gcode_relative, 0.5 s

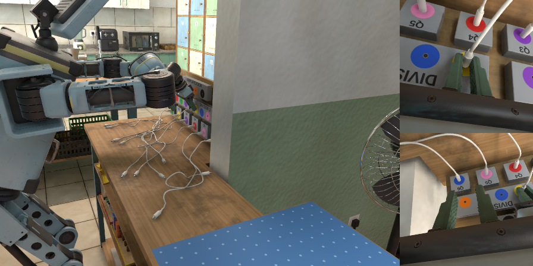R 536 -43 216, 57 0 -82, 1 100 0, 28. L 708 105 155, 54 1 -84, -1 100 0, 12. Base. Camera 65 -1217 568, 43 83 -35, 89 -45 3

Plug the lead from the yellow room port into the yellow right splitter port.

T2 G91 G1 X-13.9 Y0.5 Z0.8 A0.0 B0.0 C0.0 S0.0
M100 (base) 0.9 -0.1 -0.1
